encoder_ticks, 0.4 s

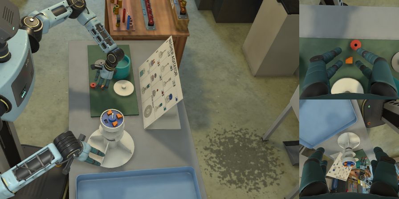R joints 89 80 -73 121 112 -83 -122, 409 -234 341, 11 41 -91, -97 26 0, 112, tips 19 -66 131, 19 66 131, -19 66 131, -19 -66 131. L joints 78 68 -110 100 95 -74 -45, 352 333 59, -33 -9 -94, -27 96 0, 34, tips 18 25 131, 19 -25 131, -19 -24 131, -19 24 131. Torso joints 747. Base. Camera 589 -855 1516, 2 62 -79, 99 12 12
3065,2956,1219,3425,3319,1105,663,112,19,-66,131,19,66,131,-19,66,131,-19,-66,131,2938,2825,798,3182,3133,1204,1530,34,18,25,131,19,-25,131,-19,-24,131,-19,24,131,747,0,0,2048

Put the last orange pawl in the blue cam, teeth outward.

3065,2956,1219,3426,3319,1105,663,112,19,-66,131,19,66,131,-19,66,131,-19,-66,131,2911,2802,794,3152,3128,1230,1519,33,19,25,131,19,-25,131,-19,-24,131,-19,24,131,747,0,0,2048
